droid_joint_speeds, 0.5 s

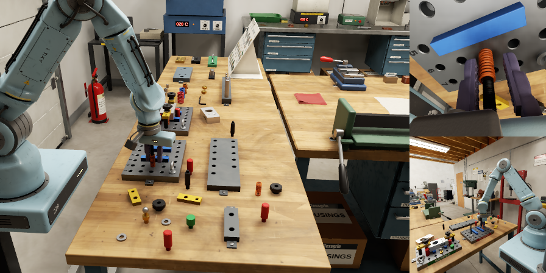R joints -3 31 22 131 -36 28 -38, 411 137 40, -1 -1 -100, 98 -17 -1, 26. Torso joints 568. Base. Camera 617 -812 600, -4 89 -45, 100 5 2

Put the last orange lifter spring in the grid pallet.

[0.11, -0.17, 0.15, -0.03, 0.09, 0.22, -0.18, 0.64, 0.000, 0.000, 0.000, 0.000]
